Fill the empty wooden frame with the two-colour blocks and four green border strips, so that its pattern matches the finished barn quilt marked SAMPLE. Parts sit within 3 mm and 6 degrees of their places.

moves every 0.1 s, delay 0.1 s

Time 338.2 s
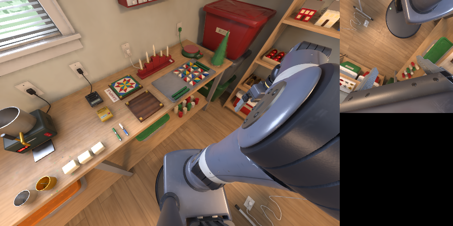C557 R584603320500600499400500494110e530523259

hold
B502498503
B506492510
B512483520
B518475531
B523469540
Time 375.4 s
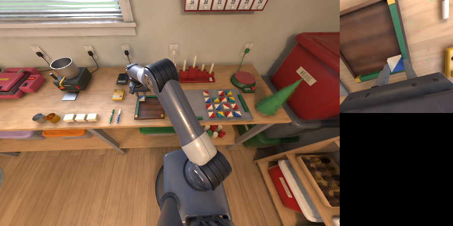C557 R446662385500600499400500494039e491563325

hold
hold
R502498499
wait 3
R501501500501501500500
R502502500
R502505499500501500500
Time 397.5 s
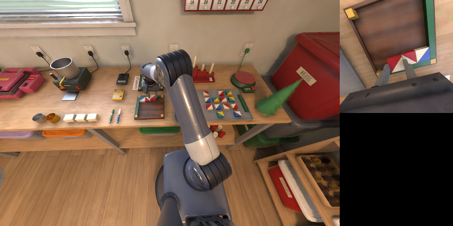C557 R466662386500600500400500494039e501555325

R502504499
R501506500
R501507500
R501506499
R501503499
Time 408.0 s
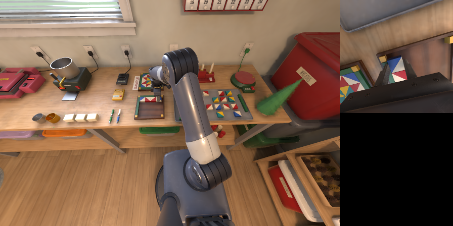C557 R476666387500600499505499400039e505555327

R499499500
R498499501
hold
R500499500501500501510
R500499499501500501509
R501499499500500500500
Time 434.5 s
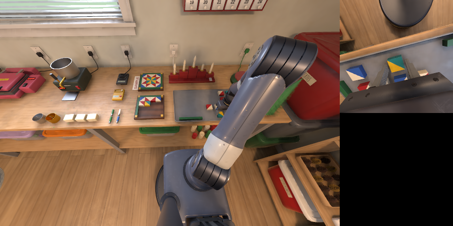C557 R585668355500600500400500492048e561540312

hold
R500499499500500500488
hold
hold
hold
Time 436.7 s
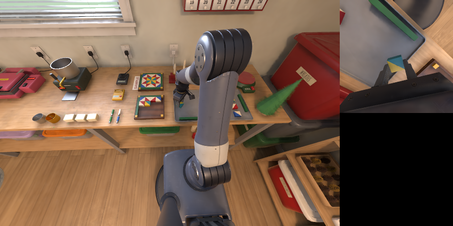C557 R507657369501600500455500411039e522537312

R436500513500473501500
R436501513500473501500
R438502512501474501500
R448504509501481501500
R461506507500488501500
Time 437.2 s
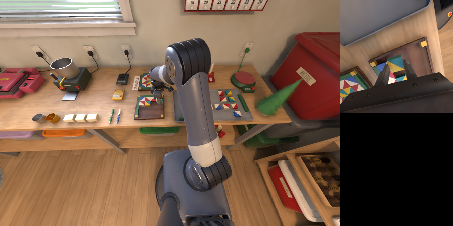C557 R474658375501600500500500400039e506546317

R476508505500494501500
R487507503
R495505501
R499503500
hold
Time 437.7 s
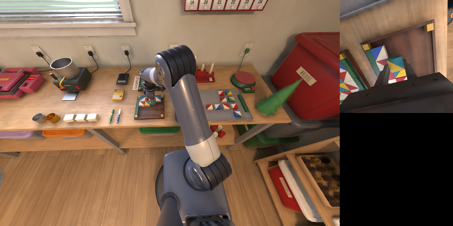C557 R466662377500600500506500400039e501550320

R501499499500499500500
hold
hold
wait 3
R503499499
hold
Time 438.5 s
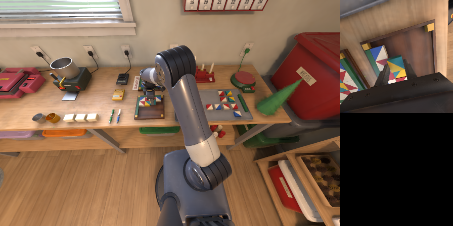C557 R467662377500600500506500400039e502550320

hold
hold
R501500499500501500500
R501503499500502500500
R501505499
R501507499
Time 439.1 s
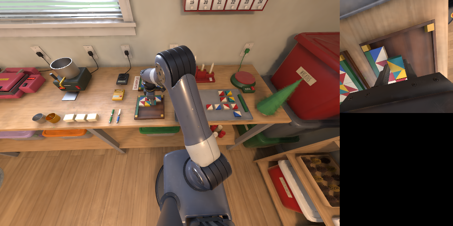C557 R467663376500600500505500400039e501550320

R501507499
R501506499
R501503499
hold
hold
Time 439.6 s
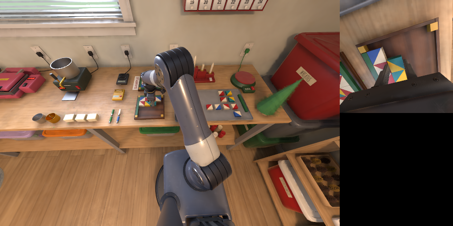C557 R467666376500600500505500400039e501552321

R499500501
R497500502
hold
R500499499500500500509
hold
hold
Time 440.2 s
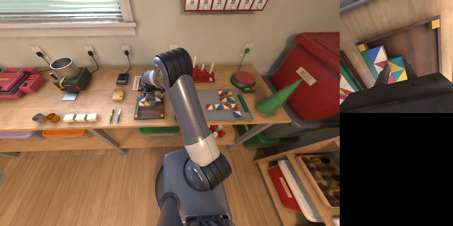C557 R466666377500600500505500400048e500552322

hold
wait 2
R503492499
R507485499
R522482498
R539484496
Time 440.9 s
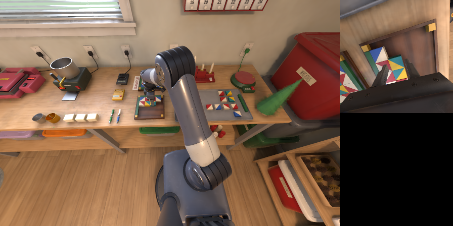C557 R470661377500600500505500400048e503549320

R553488496
R561494495
R565498495
R566499494
R564499495
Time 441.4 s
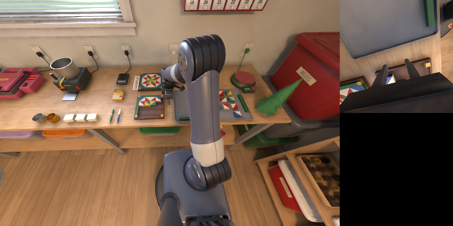C557 R502658375500600500505500400048e520540316

R564499495
R565500495
R566500495
R565500495501501499500
R566500494
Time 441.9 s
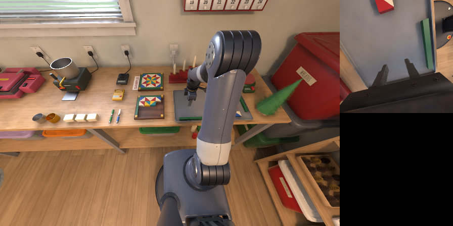C557 R537658373499600500504500400048e536538314

R564500495500500499500
R560502496
R550506496
R538509497
R522509498
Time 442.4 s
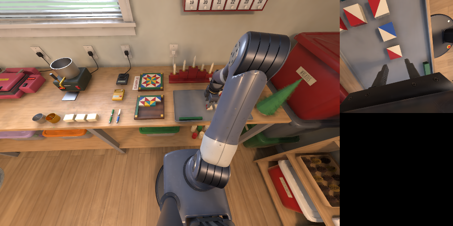C557 R566661371499600500504500400048e550540315

R511508499
R504506500
R502503500
hold
R500500499
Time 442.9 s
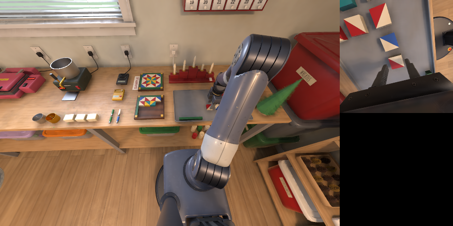C557 R569664371500600500504500400048e552541317

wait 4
R499500499
hold
hold
R500499500
hold
R500500500
R500504499500501500500
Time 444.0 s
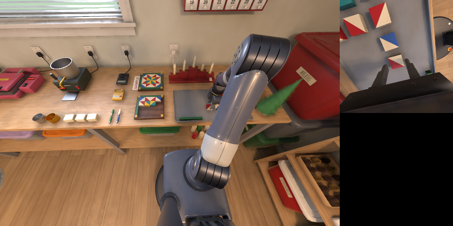C557 R569664371500600500504500400048e552541317

R501508499500502500500
R501509499
R501507500
R500504500
hold
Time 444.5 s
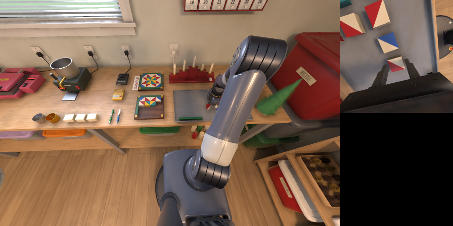C557 R569668371500600500502500400048e553543320

R500500499
R500500499500500500488
hold
hold
hold
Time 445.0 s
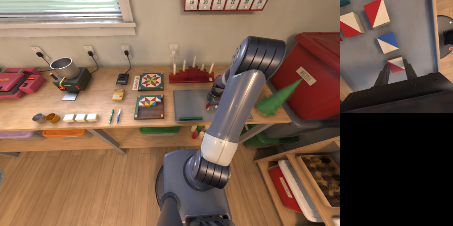C557 R569668371500600500502500400039e553543320

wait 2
R500491499
R497483499
R482477500
R465476502
R448482504
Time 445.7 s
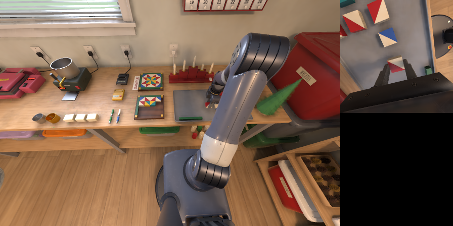C557 R561659371500600500502500400039e547539315

R438491504500499501500
R433497505
R433499505500499501500
R432500505
R432500505500499501500
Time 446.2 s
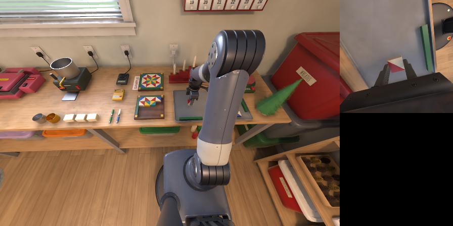C557 R526657374501600500504500400039e531538314

R432500505
R433500505500499501500
R434500505
R436501505500499501500
R447504504
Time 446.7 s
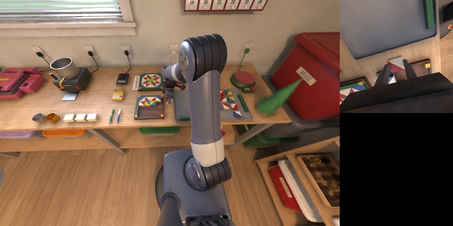C557 R490657376501600500505500400039e514543317

R459507503
R474508502
R486507500
R495505500
R499503500
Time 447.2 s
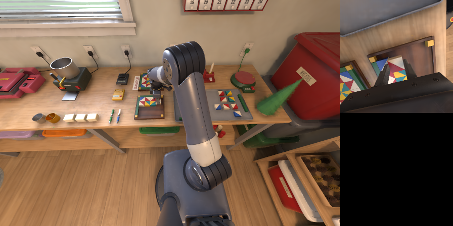C557 R476661377500600500506500400039e507547320

hold
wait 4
R502499499
hold
hold
hold
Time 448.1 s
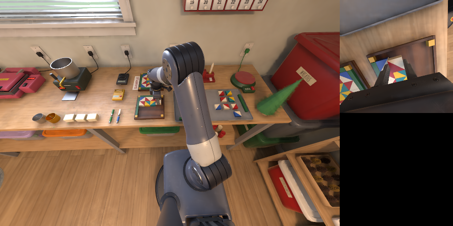C557 R476662377500600500506500400039e507547320

R501501499
R502503499
R502505499
R501506499
R501507499
R501506499
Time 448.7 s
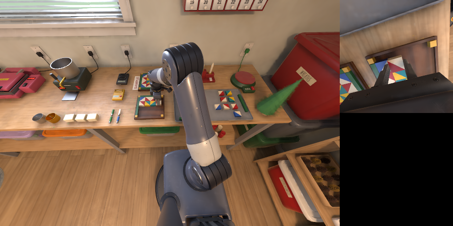C557 R477664377500600500506500400039e506549321

R501503499
R501501499
hold
hold
hold
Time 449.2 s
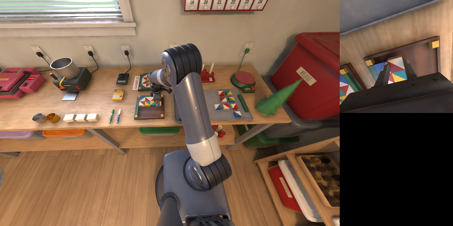C557 R477666377500600500506500400039e506549322

R499499500500501500500
R498500501
R498500501
R500499501500500500510
R501498500500500500509
R501499499
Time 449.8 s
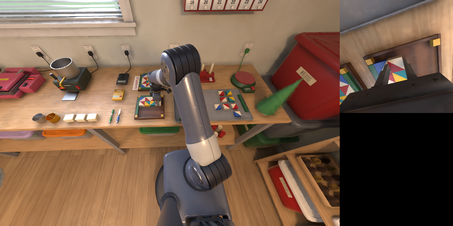C557 R476666378500600500505500400046e505550322

hold
hold
hold
R503492499
R509484499
R525482498
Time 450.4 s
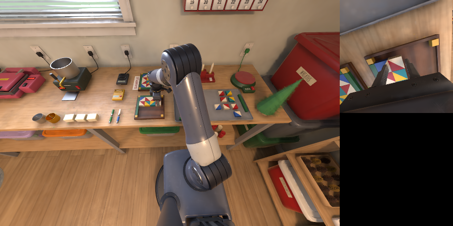C557 R477663377500600500505500400048e507548321

R542484498
R556489497500499500500
R564494496
R567498496500499500500
R568499497
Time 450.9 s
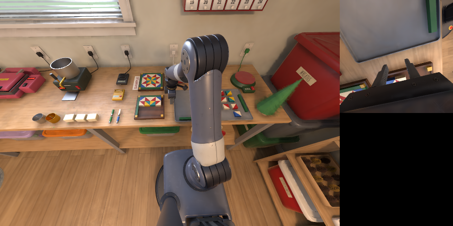C557 R507658377499600500506500400048e522541317

R568500497501499499500
R567500497501498499500
R568499496
R568499496500499499500
R568500497
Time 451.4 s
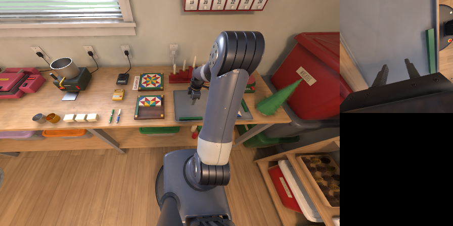C557 R543658375499600500508500400048e539539316

R567500497500499499500
R567500497
R567499497500499499500
R567499497
R567500497500499499500
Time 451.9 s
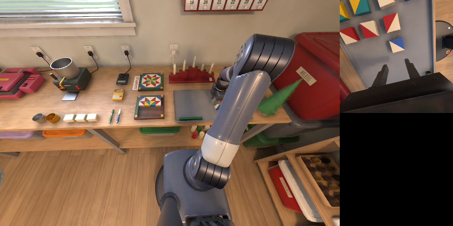C557 R580658374499600500510500400048e556542316

R567501497
R563502497500499499500
R553506497
R541509498500499499500
R525509499
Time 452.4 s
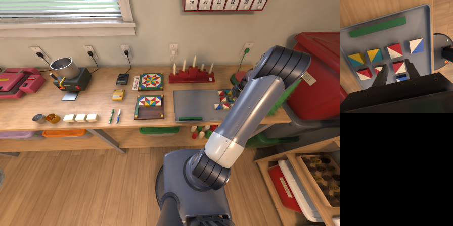C557 R611661374500600500512500401048e572550318

R512508499
R504506499
R501503499
R500501500
hold
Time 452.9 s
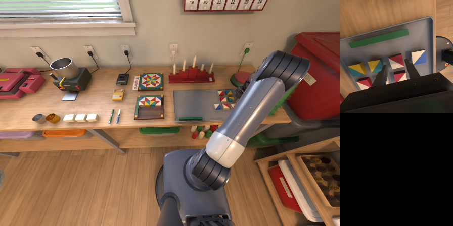C557 R614664373500600500512500401048e575553319

hold
hold
hold
R499499499
R498499499
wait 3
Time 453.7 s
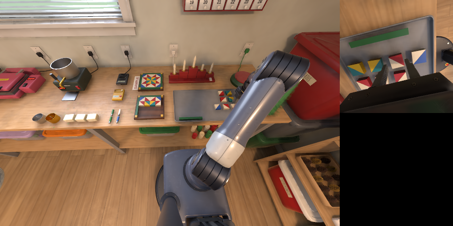C557 R614664374500600500512500401048e574553319

R500504498500501500500
R500508498
R500509499500501500500
R500507499
R499505499
hold
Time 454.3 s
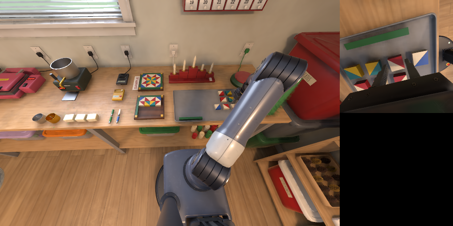C557 R614668373500600500510500401048e575554320

R500500499
R500500499500500500488
hold
hold
hold
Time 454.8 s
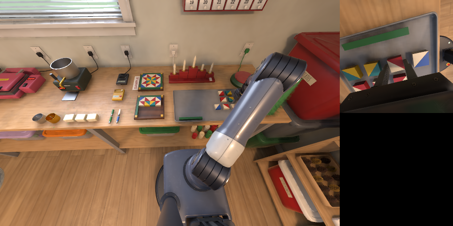C557 R614668373500600500510500401039e576555321

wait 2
R500492500
R497484499
R485477499
R470476498
R454481498
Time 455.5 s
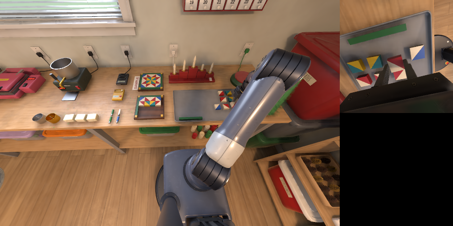C557 R607660373500600500510500401039e570548317

R442489497
R436496497500501501500
R436499497
R436500498
R437499498
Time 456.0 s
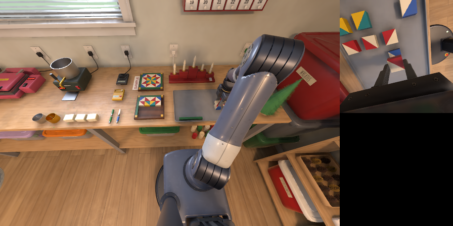C557 R574657371500600500510500400039e553539314

R437499497
R437500497500501501500
R438500498
R436500498
R437499497
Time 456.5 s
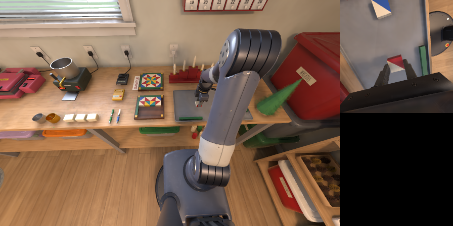C557 R540657370500600500509500400039e537536312

R436499497
R436499498500501501500
R436500498
R437500498
R438499498
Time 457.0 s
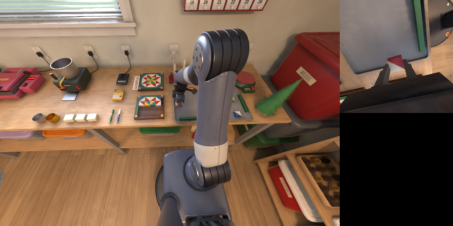C557 R502657368501600500508500400039e522537311

R437499498500501501500
R437499498
R437500498
R437500498
R439500498
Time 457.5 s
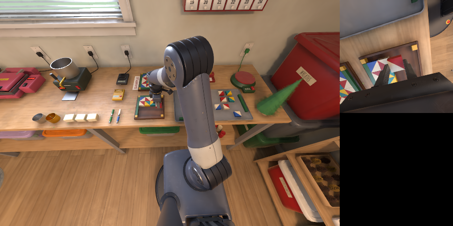C557 R471657366501600500507500400039e505542312

R444502497
R453504498500501501500
R464506499
R479507499
R490506499
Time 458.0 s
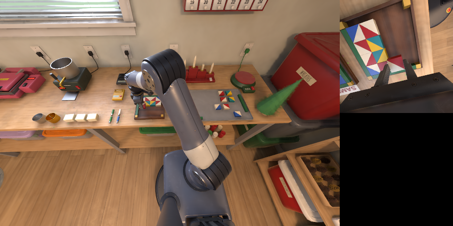C557 R448660365501600500506500400039e493550314

R496504500
R499502500
R501501499
hold
hold
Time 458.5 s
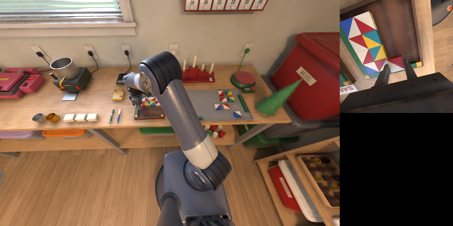C557 R447662365500600500506500400039e492551314

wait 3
R502499500
hold
R502499499
hold
hold
R500501500
R500503501
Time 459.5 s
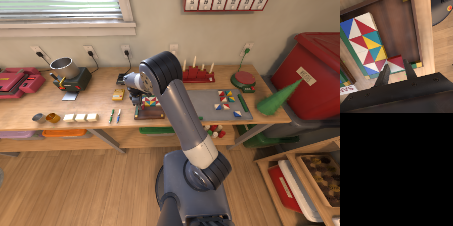C557 R447662365500600500506500400039e492551314

R500506500500501500500
R501507500
R501506499
R501505499
R501503499
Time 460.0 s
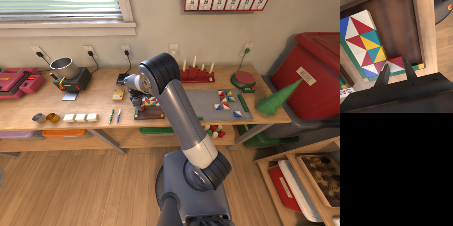C557 R447665365500600500505500400039e491553316

hold
hold
R500500501
R498500502
hold
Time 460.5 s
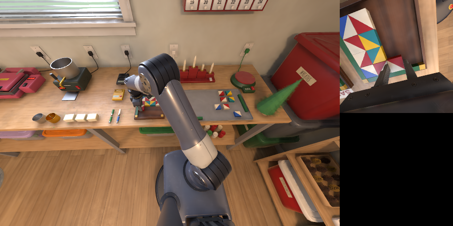C557 R446666366500600500505500400039e490554316

R500499500500499500509
hold
hold
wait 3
R503492500
R507485500
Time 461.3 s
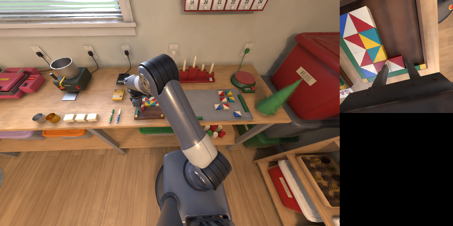C557 R446666366500600500506500400048e491554316

R521482503
R537484507
R552489511
R559494513
R562497514
